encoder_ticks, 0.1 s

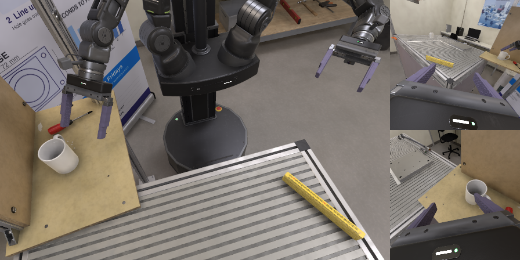R joints 75 -35 36 136 21 15 155, 410 -476 1060, 56 -44 -70, -56 -82 7, 110. L joints -59 -23 -91 117 43 58 61, 477 292 1079, 60 -76 -27, -79 -61 -4, 110. Torso joints 528. Camera 873 -242 1581, -57 11 -82, 27 96 -5
2903,1652,2455,3591,2291,2222,3807,110,1377,1787,1014,3384,2536,2707,2741,110,528

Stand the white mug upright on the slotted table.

3005,1644,2504,3590,2391,2184,3787,110,1376,1787,1014,3383,2536,2707,2741,110,528
